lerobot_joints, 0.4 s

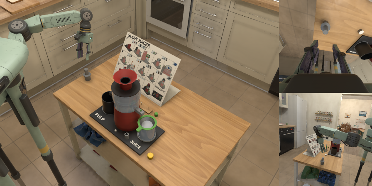R joints -23 107 91 84 59 105 133, 679 -172 185, -33 9 -94, -29 -96 0, 44. Torso joints 617. Base. Camera -505 -743 1100, 71 14 -70, 18 -98 -1
{"j1.pos": -23.2, "j2.pos": 106.8, "j3.pos": 90.6, "j4.pos": 84.4, "j5.pos": 58.6, "j6.pos": 105.0, "j7.pos": 133.4, "grip.pos": 37, "t1.pos": 617.3, "forward.pos": 0.0, "left.pos": 0.0, "turn_left.pos": 0.0}

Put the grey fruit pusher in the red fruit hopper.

{"j1.pos": -23.3, "j2.pos": 105.9, "j3.pos": 91.2, "j4.pos": 84.9, "j5.pos": 59.4, "j6.pos": 104.2, "j7.pos": 133.3, "grip.pos": 37, "t1.pos": 617.2, "forward.pos": 0.2, "left.pos": -0.4, "turn_left.pos": 0.0}
